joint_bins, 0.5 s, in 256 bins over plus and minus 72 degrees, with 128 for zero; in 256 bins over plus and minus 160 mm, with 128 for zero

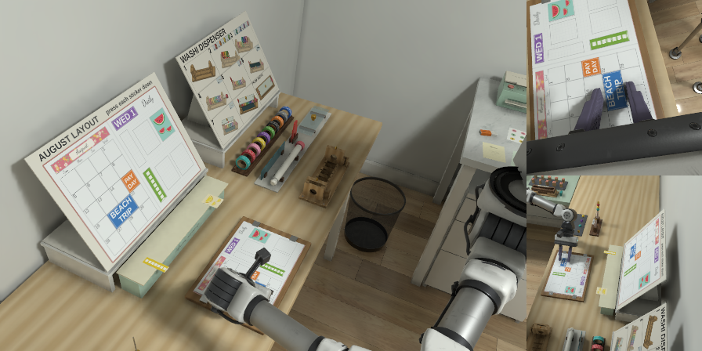R joints -66 83 99 98 61 74 82, 694 15 31, -18 -58 -79, -95 30 0, 34. Torso joints 613. Camera 645 632 908, 6 -76 -65, -99 -14 7

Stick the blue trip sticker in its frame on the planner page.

128 129 127 131 128 127 125 27 128
